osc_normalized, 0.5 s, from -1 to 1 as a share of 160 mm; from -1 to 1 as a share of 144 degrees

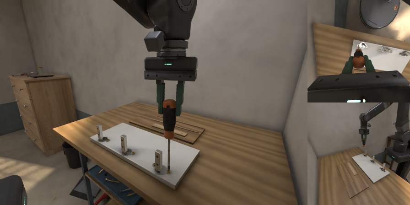R 483 -98 1006, -1 0 -100, -50 87 0, 31. Base. Camera 248 -323 1120, 61 74 -28, 77 -64 -1

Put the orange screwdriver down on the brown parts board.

[0.009, -0.004, -0.003, 0.001, -0.003, 0.426, 0.59, 0.000, 0.000, 0.000]
